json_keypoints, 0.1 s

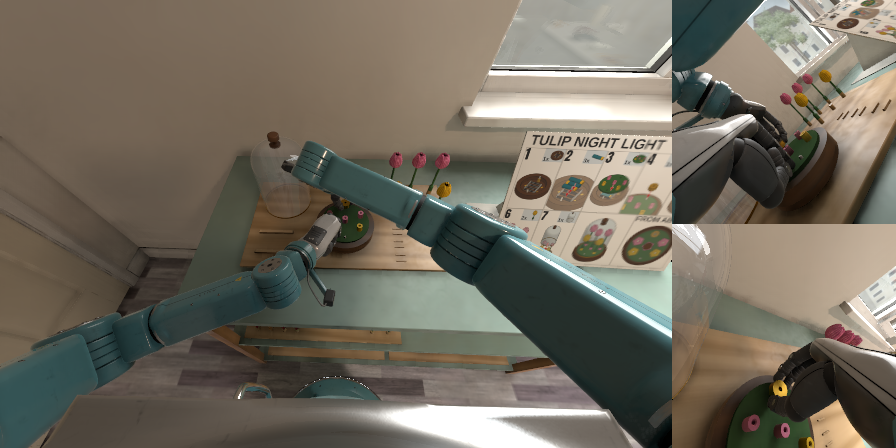R 570 -13 66, 0 0 -100, 74 -67 0, 18, tips 15 30 124, 24 63 125, 6 63 125. L 477 8 52, 49 -23 -84, -76 35 -54, 0, tips 21 -44 80, 17 -48 125, 6 -43 74. Base. Camera 143 2 549, 59 1 -80, 2 -100 0
{"right": {"points": [569.5, -12.8, 185.6, 555.5, -0.2, 65.5, 583.7, -25.8, 65.6], "thumb": [14.6, 29.8, 123.8], "index": [23.8, 62.8, 125.0], "middle": [6.3, 63.0, 124.8]}, "left": {"points": [417.6, 36.3, 152.8, 468.9, 11.8, 46.6, 484.1, 4.8, 57.5], "thumb": [21.3, -44.2, 80.5], "index": [17.1, -48.0, 124.6], "middle": [5.9, -43.3, 74.5]}, "base": [0.0, 0.0, 0.000]}

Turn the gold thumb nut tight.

{"right": {"points": [570.5, -12.8, 185.6, 561.5, -5.2, 65.5, 579.7, -20.7, 65.6], "thumb": [15.1, 32.8, 123.3], "index": [23.8, 61.8, 124.5], "middle": [5.8, 62.0, 124.3]}, "left": {"points": [418.5, 36.2, 144.3, 468.4, 12.9, 37.2, 483.8, 5.8, 47.8], "thumb": [21.2, -44.6, 80.1], "index": [17.9, -42.3, 123.0], "middle": [6.6, -42.9, 75.2]}, "base": [0.0, 0.1, 0.000]}
